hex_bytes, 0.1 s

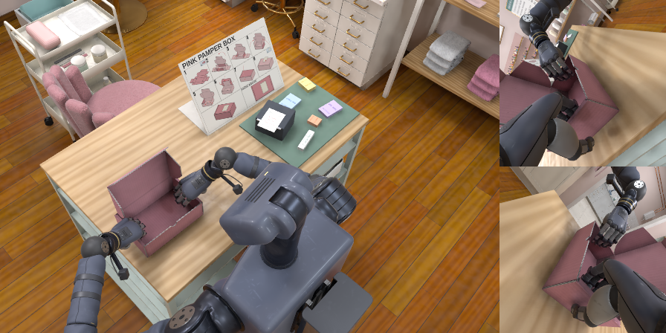R -164 1346 834, -29 94 19, -73 -9 -68, 28, tips 15 24 125, 21 67 126, 4 67 126, -13 67 122, -27 70 109. L -332 1345 678, -17 94 30, -73 9 -67, 29, tips 15 -25 124, 21 -70 126, 4 -69 125, -13 -70 121, -28 -71 109. Base. Camera 2233, 2 81 59, 100 -3 0

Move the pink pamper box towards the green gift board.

800800800800800800BCF8008008008007E28008007E28008007E28008007E8800800800800800800800C8B8017EE8007FC81D8038008198008008148007FB818800800800800
